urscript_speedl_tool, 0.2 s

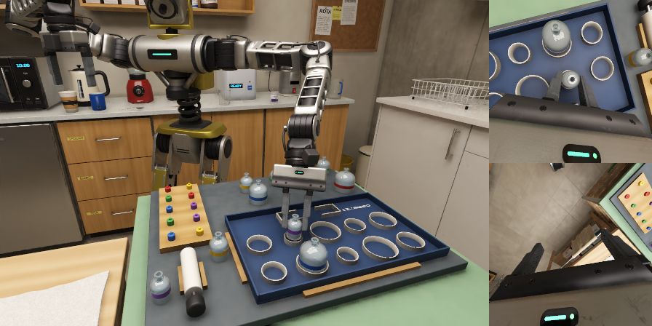R -459 78 757, 0 100 0, 94 0 -33, 110. L 108 338 480, -11 87 -49, -97 0 22, 30. Base. Camera 1207, 0 38 92, 100 0 0

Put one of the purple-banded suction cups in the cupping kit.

speedl(in_tool([0.000, 0.000, 0.000, 0.00, 0.00, 0.00]), a=5) # right
rq_move(0) # right
speedl(in_tool([-0.018, 0.006, 0.032, 0.00, 0.00, 0.00]), a=5) # left
rq_move(207) # left
set_base([0.000, 0.000, 0.00])
